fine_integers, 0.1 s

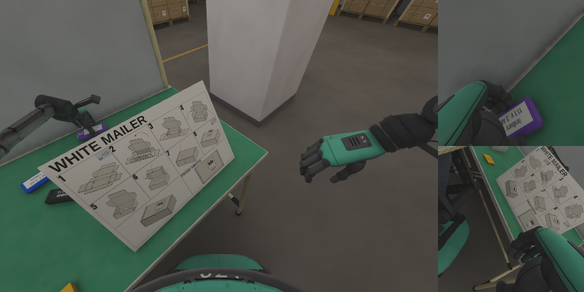R 314 -250 165, -2 -1 -100, 8 100 -1, 46, tips 15 17 124, 21 77 125, 4 77 125, -13 78 122, -28 80 110. L 621 538 23, -1 1 -100, -84 -54 0, 51, tips 15 -16 124, 21 -82 125, 4 -83 125, -12 -84 122, -27 -80 109. Base. Head 0 46. Camera 119 0 528, 63 0 -78, 0 -100 0
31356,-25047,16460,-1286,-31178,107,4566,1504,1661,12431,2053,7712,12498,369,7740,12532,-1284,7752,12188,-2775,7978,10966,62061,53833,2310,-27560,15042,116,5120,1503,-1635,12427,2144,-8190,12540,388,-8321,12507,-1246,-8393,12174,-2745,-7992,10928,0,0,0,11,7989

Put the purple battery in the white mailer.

31349,-25053,16466,-1287,-31178,106,4613,1531,1604,12440,2050,7729,12500,372,7745,12528,-1282,7764,12188,-2768,7995,10964,62079,53811,2373,-27556,15051,105,3620,1703,-4135,11927,2044,-6490,12340,388,-7521,12407,-1246,-8157,12171,-2745,-7792,10928,5,-3,-1,26,7985
